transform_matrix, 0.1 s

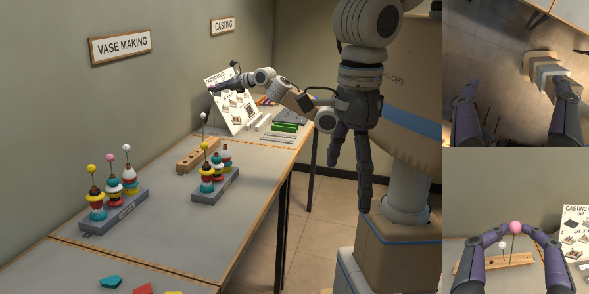R 518 -587 295, 77 -57 -29, -57 -82 9, 19, tips 0 -19 146, 0 17 146. L 323 368 371, 0 0 -100, 0 -100 0, 126, tips 0 75 146, 0 -74 147. Base. Camera 533 889 640, -3 -93 -38, -100 3 -1
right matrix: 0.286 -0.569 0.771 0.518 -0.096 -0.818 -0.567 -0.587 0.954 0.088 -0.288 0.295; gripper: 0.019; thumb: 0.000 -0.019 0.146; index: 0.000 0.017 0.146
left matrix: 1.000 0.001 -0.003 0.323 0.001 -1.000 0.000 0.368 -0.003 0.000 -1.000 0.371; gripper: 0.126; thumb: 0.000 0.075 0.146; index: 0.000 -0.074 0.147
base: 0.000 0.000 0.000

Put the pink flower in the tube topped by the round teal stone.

right matrix: 0.297 -0.457 0.839 0.516 -0.058 -0.885 -0.462 -0.534 0.953 0.088 -0.289 0.314; gripper: 0.005; thumb: 0.000 -0.015 0.145; index: 0.000 0.013 0.144
left matrix: 1.000 0.001 -0.003 0.323 0.001 -1.000 -0.002 0.368 -0.003 0.002 -1.000 0.371
